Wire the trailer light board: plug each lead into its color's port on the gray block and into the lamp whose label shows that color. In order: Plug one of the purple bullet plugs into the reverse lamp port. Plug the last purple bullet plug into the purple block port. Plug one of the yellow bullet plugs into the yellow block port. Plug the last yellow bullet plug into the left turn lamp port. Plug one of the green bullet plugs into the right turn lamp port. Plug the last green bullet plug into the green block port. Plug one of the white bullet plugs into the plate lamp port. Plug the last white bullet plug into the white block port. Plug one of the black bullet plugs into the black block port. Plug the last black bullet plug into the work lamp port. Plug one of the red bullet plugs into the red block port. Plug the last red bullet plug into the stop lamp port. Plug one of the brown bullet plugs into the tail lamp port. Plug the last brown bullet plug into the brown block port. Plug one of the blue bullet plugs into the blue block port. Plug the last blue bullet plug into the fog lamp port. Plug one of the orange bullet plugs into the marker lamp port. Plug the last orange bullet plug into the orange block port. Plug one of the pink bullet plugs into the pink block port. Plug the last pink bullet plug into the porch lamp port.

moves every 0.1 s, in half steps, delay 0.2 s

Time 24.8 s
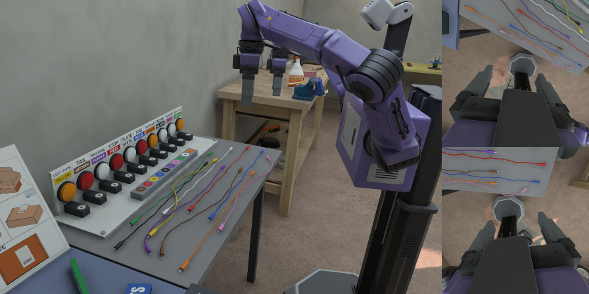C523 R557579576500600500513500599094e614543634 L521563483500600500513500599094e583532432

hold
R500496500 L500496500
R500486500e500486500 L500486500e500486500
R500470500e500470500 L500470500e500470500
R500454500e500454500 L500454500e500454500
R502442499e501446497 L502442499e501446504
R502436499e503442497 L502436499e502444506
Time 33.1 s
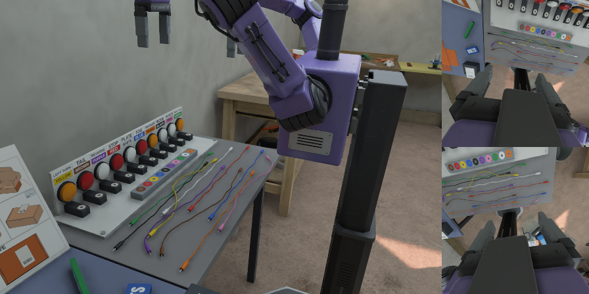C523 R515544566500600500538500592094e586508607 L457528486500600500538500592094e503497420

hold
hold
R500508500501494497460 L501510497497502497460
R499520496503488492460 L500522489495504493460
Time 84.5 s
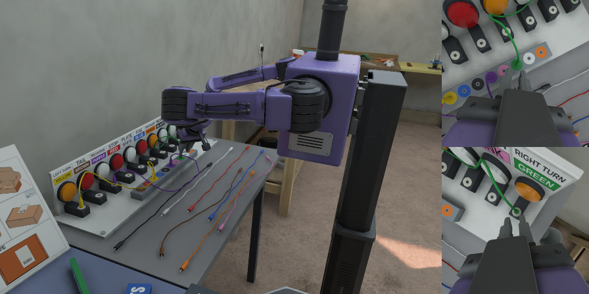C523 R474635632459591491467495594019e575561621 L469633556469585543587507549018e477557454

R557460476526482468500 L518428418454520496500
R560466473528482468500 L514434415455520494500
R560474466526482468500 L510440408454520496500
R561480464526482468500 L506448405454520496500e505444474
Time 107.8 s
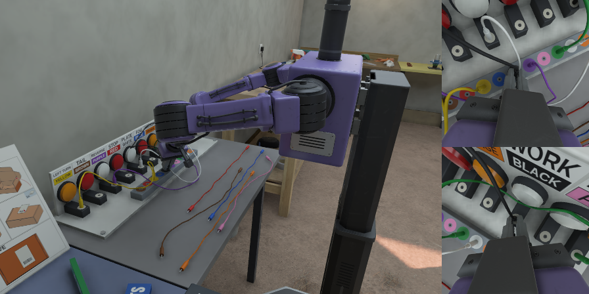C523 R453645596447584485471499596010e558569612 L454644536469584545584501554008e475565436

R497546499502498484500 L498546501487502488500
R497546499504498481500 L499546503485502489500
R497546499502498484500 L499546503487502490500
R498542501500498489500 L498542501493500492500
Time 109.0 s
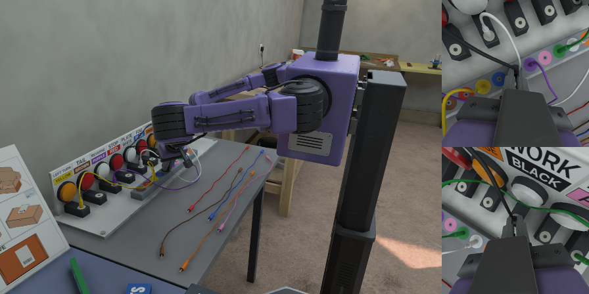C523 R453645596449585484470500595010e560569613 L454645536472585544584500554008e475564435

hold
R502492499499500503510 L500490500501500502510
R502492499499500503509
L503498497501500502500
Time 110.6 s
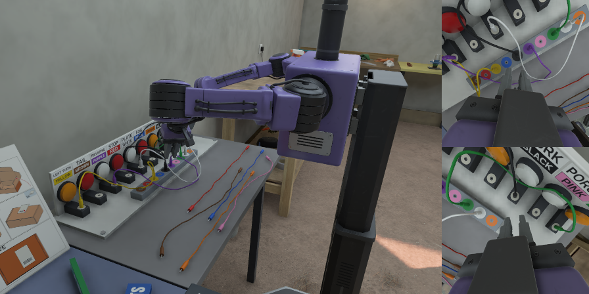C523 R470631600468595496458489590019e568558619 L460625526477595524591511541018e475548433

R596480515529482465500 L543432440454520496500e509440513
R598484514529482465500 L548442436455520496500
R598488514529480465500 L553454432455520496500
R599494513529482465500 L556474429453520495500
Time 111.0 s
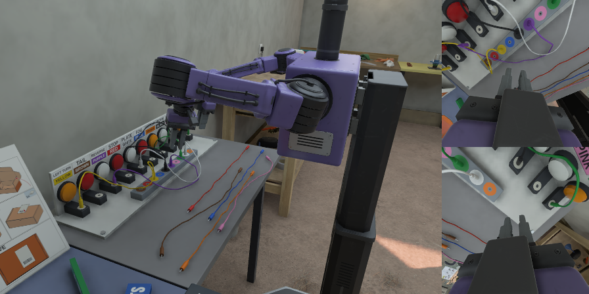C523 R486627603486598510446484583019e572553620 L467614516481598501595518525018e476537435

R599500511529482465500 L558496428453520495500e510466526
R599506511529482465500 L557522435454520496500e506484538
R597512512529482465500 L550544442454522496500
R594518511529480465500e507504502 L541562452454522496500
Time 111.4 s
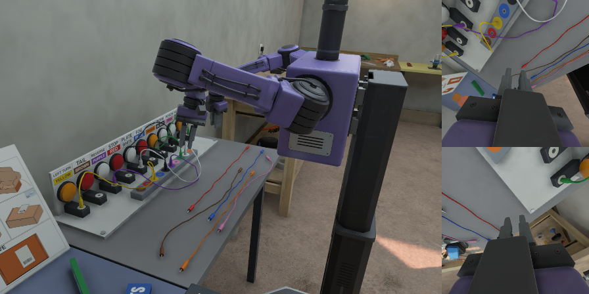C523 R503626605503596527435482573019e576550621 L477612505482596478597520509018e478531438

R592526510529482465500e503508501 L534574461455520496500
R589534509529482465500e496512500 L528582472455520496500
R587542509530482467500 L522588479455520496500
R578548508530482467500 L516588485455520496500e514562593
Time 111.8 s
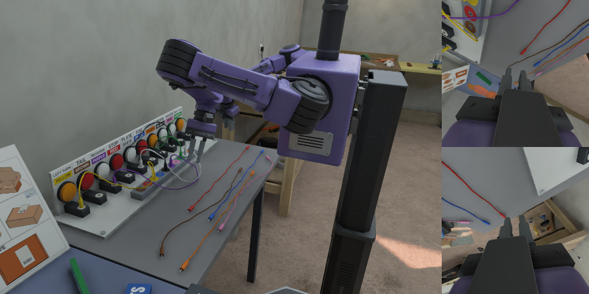C523 R518630607517588544424484563019e577551622 L483623497480587456598518492018e478534450

R569556508530482467500 L511588489457520495500e520572591
R555560503529482465500 L508582493458520497500e527574586
R539560502530482467500 L505574496458522497500e532578584
R526554501528482468500 L502560499458522497500
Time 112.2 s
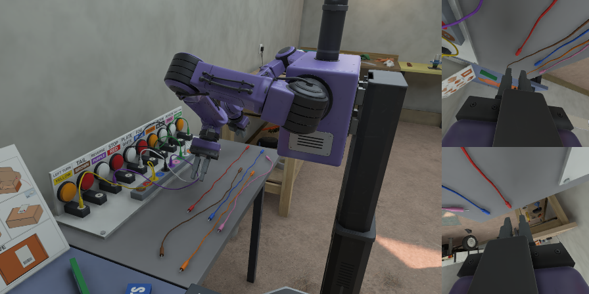C523 R531639608527575561415489551019e572555620 L486638495476574437596511476018e481545466

R515546499527482470500 L500548500460520496500
R506536498521486477500 L500538500469516497500
R501524497515490483500 L501526502480510499500
R500514500 L501514502489506500500
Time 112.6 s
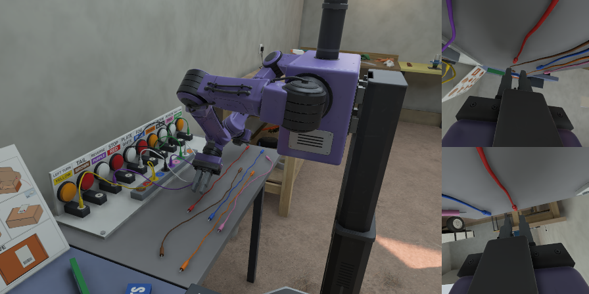C523 R534647608532558575409498541019e558560614 L486647495469558424593502464018e488557478

hold
hold
R502500499500500500500 L500500500
hold
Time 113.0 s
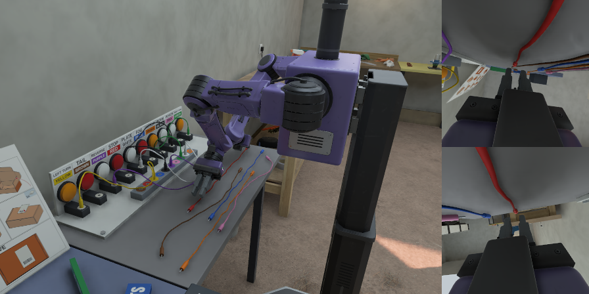C523 R534649608533555577408500539019e555561612 L486649495467554423592500461018e490559481

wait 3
R506502517e516508509 L493502481
R513506534e532510517 L484506463
R518516547 L477516451500502500500
R516522547 L478524453
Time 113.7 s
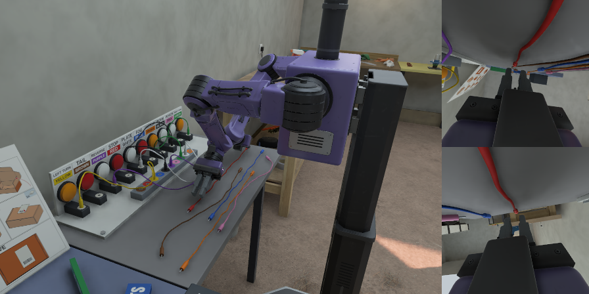C523 R535650610533554577408500539019e557562613 L485649494467554423592500461018e489559479

R513526534 L484528465
R508524521 L489524478
L496516491
hold
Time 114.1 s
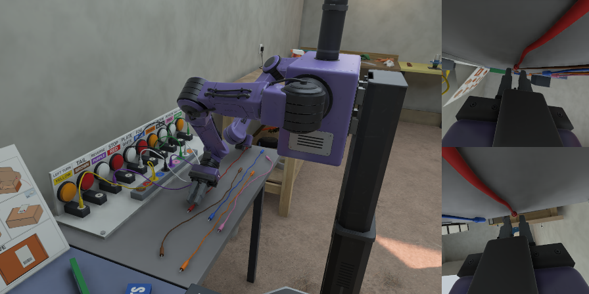C523 R537653617533554577408500539019e562564615 L482653487467554423592500460018e486561475

R500502500
R500502500500500500482 L500500500500500500482
hold
R500500500
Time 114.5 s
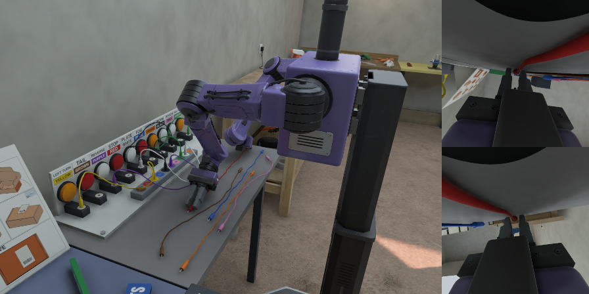C523 R537654617533554577408500539019e562564615 L481655486467554423592500460018e486562475

R500500500 L500500500
hold
hold
R499492498 L500496500502498499500e495500493
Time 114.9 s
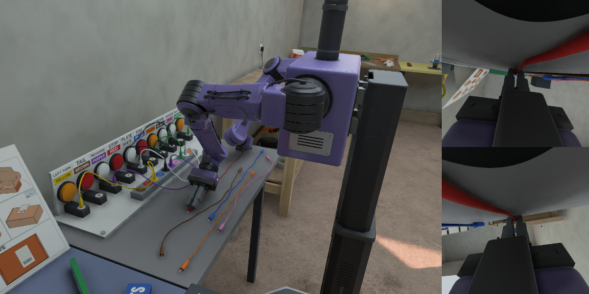C523 R538654617533554577408500539010e562564615 L481655486467554423592500460009e486561475

R496482495497502503500 L501490502504498500500e491496488
R491462487492504507500 L500480504511494500500e486478482
R481442479488508513500 L500470506518492502500e480466471
R467424465484510519500 L499456509527488503500
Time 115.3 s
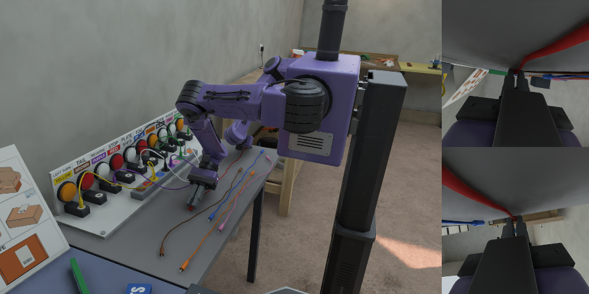C523 R537652617533556576408499540010e563563616 L481653486468556424592501461009e485561473

R452414454479514523500e522450513 L495448510531484503500
R434408440478516526500e504452505 L492440514534482504500
R420410432476516526500 L487436516535482502500
R411418425478514526500 L484434519535484502500
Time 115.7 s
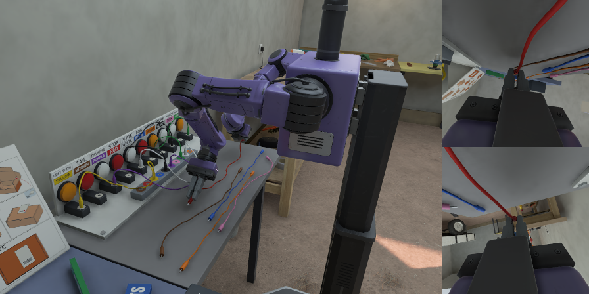C523 R530638610530568567412492547010e566554618 L481645488472568432595508470009e481551466

R406424423476514526500 L479434519535484502500
R403432420475514525500e457468478 L475436518536484503500e488454430
R400436419476516526500e456476474 L470440518536482503500e489464427
R398444419476516526500e452482471 L467442519536482503500e492474428
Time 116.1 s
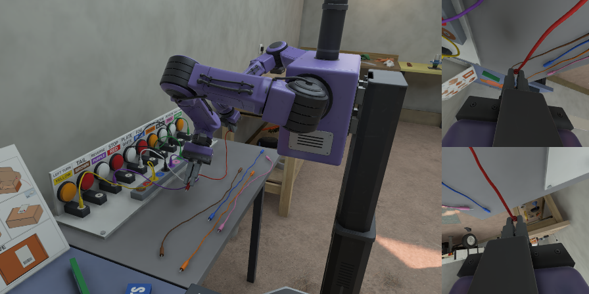C523 R514625597524581554418487556010e561547616 L478634491477580445597515481009e478541454

R396446418476514526500e452484469 L462444519533484502500
R396452418476514526500e450486466 L460448520535484502500
R395456416476514526500e450492464 L459452520536484503500
R395460416476514526500e451498463 L454456520536482503500
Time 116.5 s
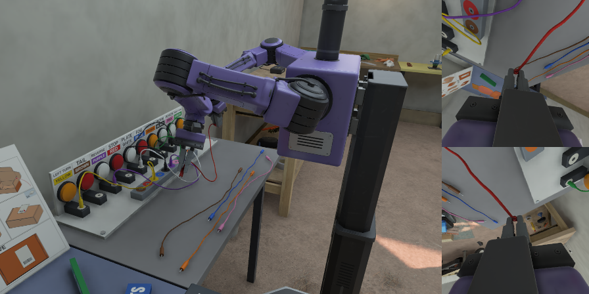C523 R497616583515590540426483565010e552544610 L472624495481590461598519495009e477536442

R393464417477514528500e450502459 L451458519536484503500
R393468417477514528500e451504457 L448462520536484503500
R391472418477514528500e452506454 L446466521536484503500
R391476418477514528500e451512450 L443472520536482503500
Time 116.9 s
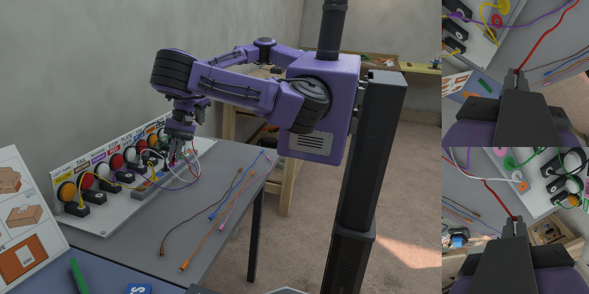C523 R479609568504596527434482573010e544543603 L464617498482596478598520508009e477536431

R391480418477514528500e452514448 L441478520536482503500
R391484418477514528500e453520445 L441488519536484503500
R390488416477514528500e456522442 L441496519536484503500
R390496416477516528500e456524436 L442508516536484503500
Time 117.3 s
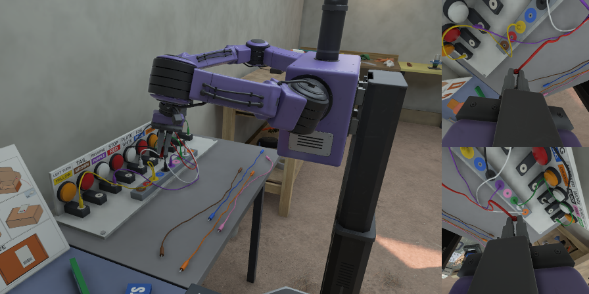C523 R461605554491599514444483581010e535545594 L454613502481598497596519523009e477538423

R388502417477516528500e458526430 L446520515536484503500
R391514418477516528500e459534426 L455536511536484503500
R392526420477514528500 L464548507536484503500
R400548425477514528500 L475560503536482503500
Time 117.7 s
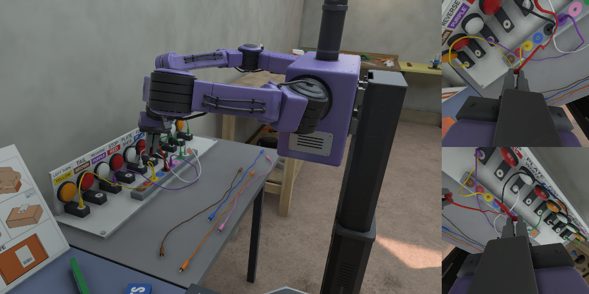C523 R442604540476597501454488588010e527549582 L445616504479597515593515535009e478544417

R408568433477514528500 L485564501536482503500
R429594450477514530500e490568459 L493564498536484503500
R450612466477514530500 L497562497536484503500
R474614482480514525500 L500556496531486503500
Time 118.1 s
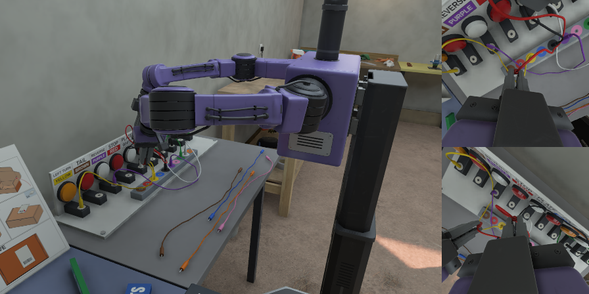C523 R426614527462592491463494593010e523557569 L441626505475591532588508547008e479551411

R489606494484510519500 L504550499524490501500
R498590501490506513500 L504540499515494501500
R501574504495504508500 L501532497509496501500
R501552504 L500526500e503520497
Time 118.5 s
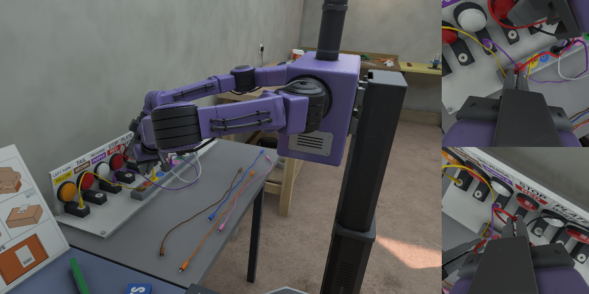C523 R423632525450585484469500595010e524567569 L441635504471585544585501553008e481557406

R501534502 L501524504
R501518502 L504520511
R500508500 L507512519
L509506524
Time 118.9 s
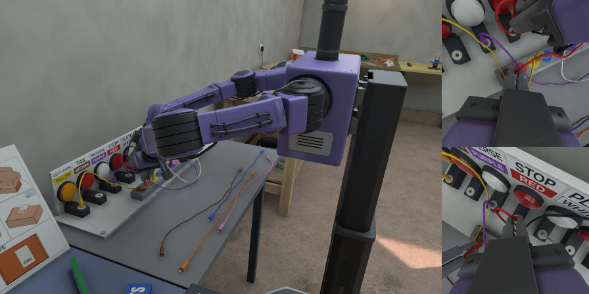C523 R423639525448584484471500596010e525570568 L441639504471584545584500554008e481560406

L507502525
L505500519
hold
hold
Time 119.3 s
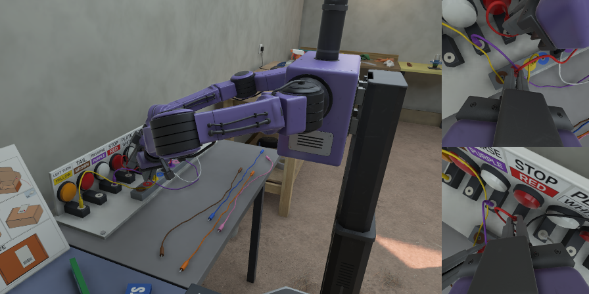C523 R423639525448584484471500596010e525571568 L442640508471584545584501554008e480560410

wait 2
R501506502 L502502499
R501512502 L502506499
R501516502e502516495 L502510499
R500514500 L501512502
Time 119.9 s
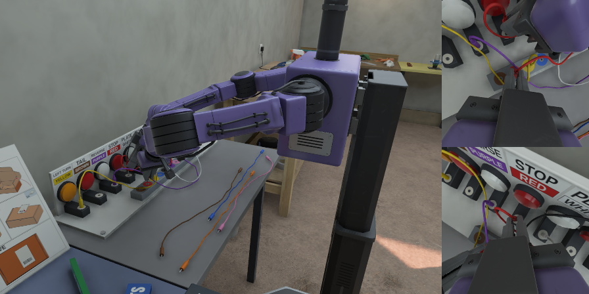C523 R423640525448584484470500596010e525571568 L442640509471584545584501554008e480560410

R500516500 L501514502
R500514500 L500514500
R503512501 L500510500
hold
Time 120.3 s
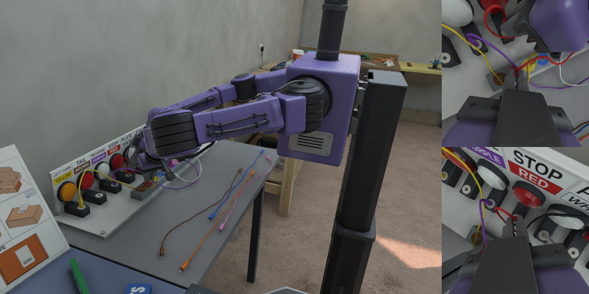C523 R423642525448584484470500596010e525573567 L443642509470584545584501554008e480561411

hold
hold
R500526500502500495500 L500524500497500497500
R500542500503500492500 L500540500496500495500
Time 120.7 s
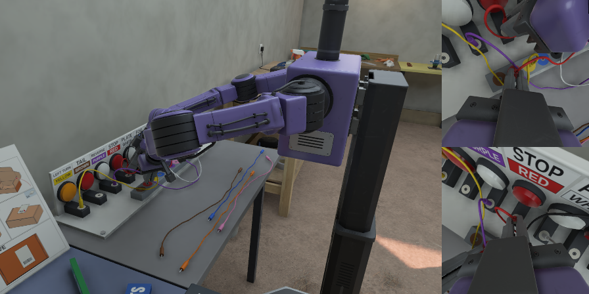C523 R423642525447583484471500596010e525573567 L443643509470584545584501554008e480562411

R500550500 L500548500494500496500
R500552500501498491500 L500548500
R500554500502498489500 L498546501493500492500
R500546500501498487500 L498548501
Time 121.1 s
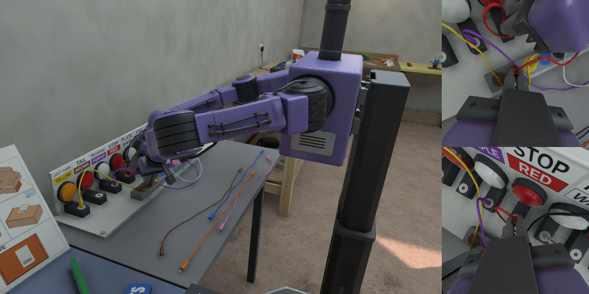C523 R423645525447584485471499596010e525575563 L443645509469584545584502555008e479563412

R497548499502500484500 L499548503487502488500
R497548499504500481500 L499548503487502488500
hold
R498542501502498489500 L498544501494502490500
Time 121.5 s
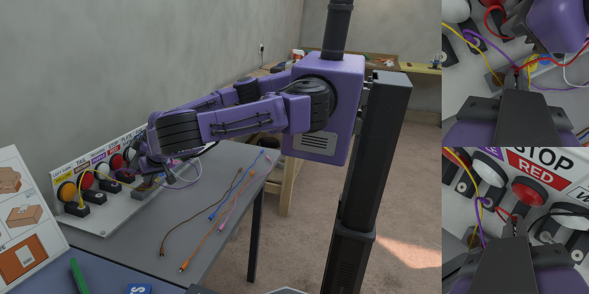C523 R423645525449585485471499596010e524575559 L443645509470585543584502555008e479562414

R498520501499498498500 L498522501500502494500e503506492
R501498502497498503500 L500498500504502499500e507502480
R501492502497498503500 L500494500504502499500
L500492500502500499500
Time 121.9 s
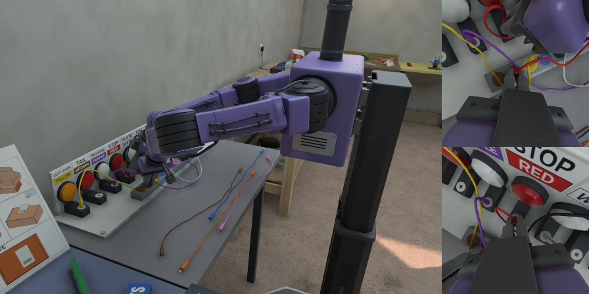C523 R423645525449585485470499596010e525574563 L443645509470585545584501554009e479563412

hold
hold
hold
hold
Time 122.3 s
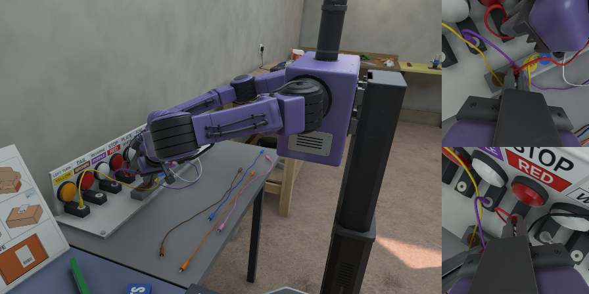C523 R423645525449585484470500595010e525574565 L443645509471585545584500554009e480563411

R502492499499500503510 L500492500501500504510
R502492499499500503509 L500492500501500504509
hold
hold
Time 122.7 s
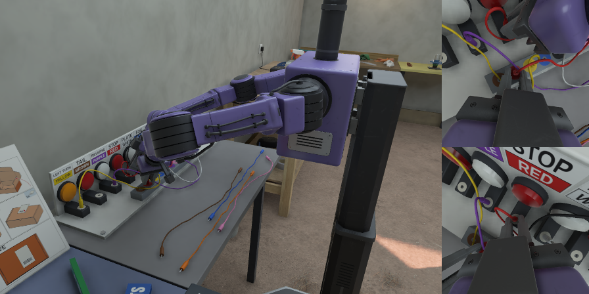C523 R423644525449584484470500595018e525573566 L442643509470584545584501554018e480562411

R501498502 L501500497
R505490502 L501494497
R512470504504500499500e501486525 L505478492497500499500
R522448507507498495500e504472537 L509462486492502497500
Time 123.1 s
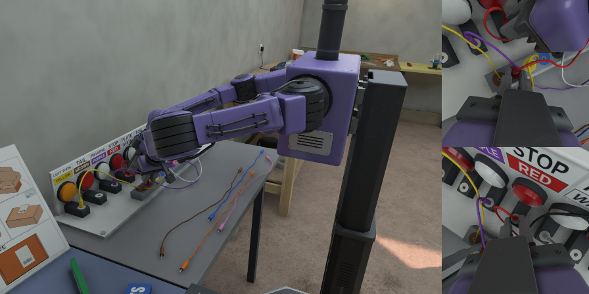C523 R423643525449584483470500595019e525572567 L442643509470584545584501554018e480562410

R534424510513492489500e501456540 L515444477484504493500
R546404514518488480500e497440537 L516428470475506490500
R560392517524484474500e501428536 L522418462468508489500
R573388521527482470500e502424533 L525414454463508487500
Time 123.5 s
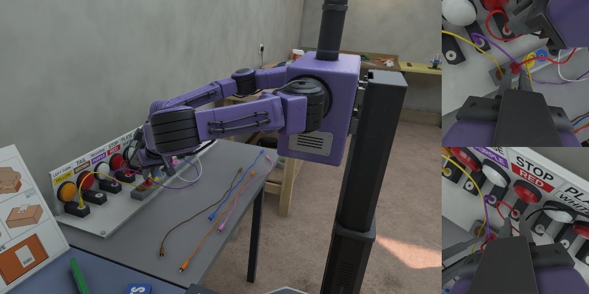C523 R428632527453588487467496594019e525566574 L444635505473588539585502553018e480556408

R584392523528482468500e509422533 L528418444462510485500
R596400525528482468500e510426532 L528422438462510485500e505464496
R607414527528482468500e515428533 L529428431462510485500e509450490
R616428528528482468500e519432533 L531438424460508485500
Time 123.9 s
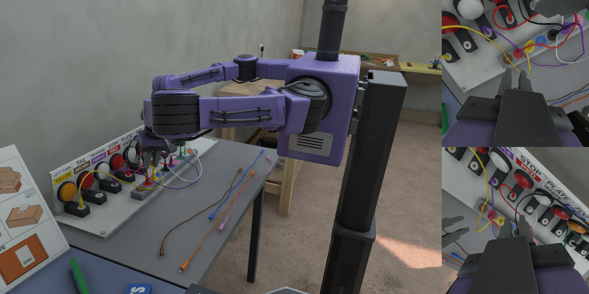C523 R441614531470595498456488589019e526553580 L449621497482596521588506547018e481548407

R624446532528482468500e521440533 L532450415460508485500
R630460531530482467500e525444531 L532464411460508485500
R633480532530482467500e526450529 L532480406460510485500
R634494530529482465500e524454523 L532494404460510485500
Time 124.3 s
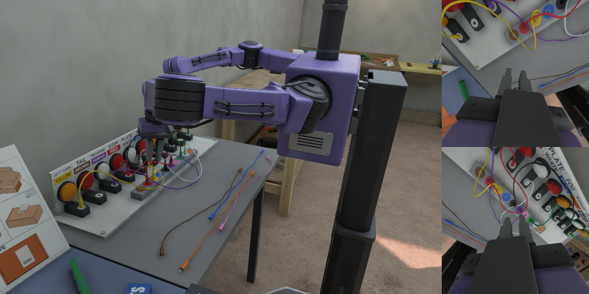C523 R461603536486598511445483582019e530543586 L454612483491600500591508541018e483540404

R634512530529482465500e520464518 L530510405460510485500
R631526529528482466500e516472513 L526524406460508485500
R627540528528482468500e508482503 L526538413460508485500
R622552528528484468500e501492497 L523548416460508485500
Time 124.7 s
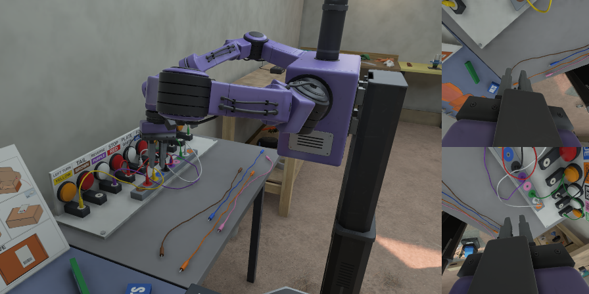C523 R483604540501596527433481572019e534536590 L459612467498598479594509534018e485538402

R617564526530482467500 L522558423460508485500
R610576524530482467500 L518566431460508485500
R602586521528482468500e476524471 L517574438460510485500
R593594520528484468500e469540465 L514580447461510487500
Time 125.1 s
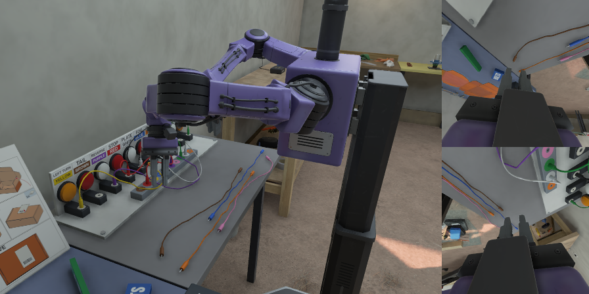C523 R503614545514589544423482561019e534535589 L463621454505590457596508528018e483540404

R581600516528484468500e463556454 L511582455463510487500
R568602515528482468500e459566443 L508582465463508487500
R551598510526482468500e461574433 L507578474463508487500e471548580
R536590505527482470500e466576428 L504570483463508487500e474552589
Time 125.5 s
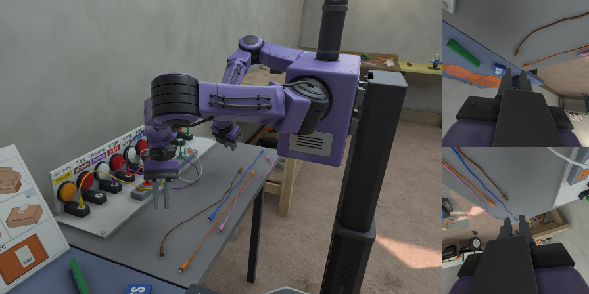C523 R517630548525576560415488551019e528543582 L465635446509577437598505521018e479545413

R522580502526482473500e473574425 L503560490465508488500e479554585
R513564501524484474500e478566427 L501546497468508489500e489550583
R506548500520486479500e487554439 L502536499473508491500
R504534499514492486500 L503524501483506494500
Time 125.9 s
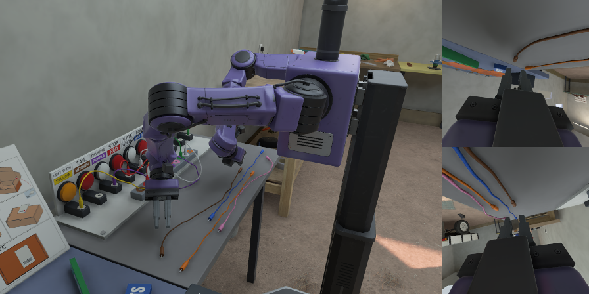C523 R522645549530561574408496540019e523556569 L465646443511561422599502516018e475554428

R502520499506496493500 L500514500
R500510500501498497500 L500506500497502499500
hold
L500500500
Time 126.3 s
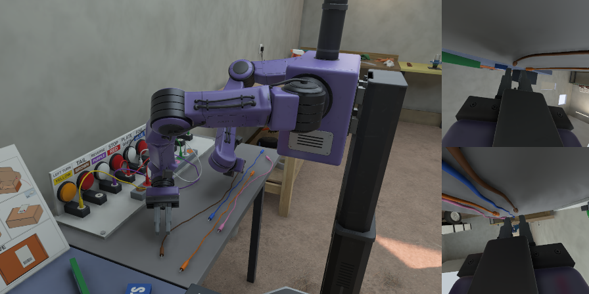C523 R523649549531554578407500537019e522561564 L465649443511555417599500513018e475558434

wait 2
R507502519 L501502480
R514506535 L503506463
R519516549500498500500 L505514447
R519524549 L504524449500498500500e505514462
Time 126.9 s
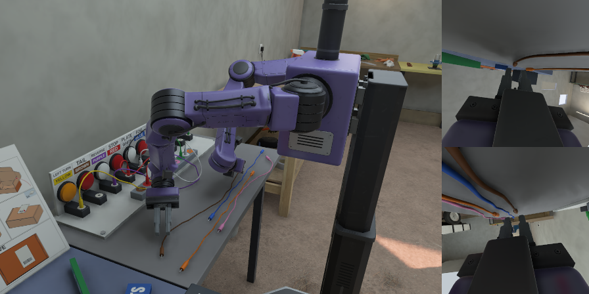C523 R523649550530554578407500536019e522561566 L465649442511555417599500513018e475558432

R513526538 L505528462e504520473
R509524522 L501524476
R502516510 L501514491
R501508504 L500508496
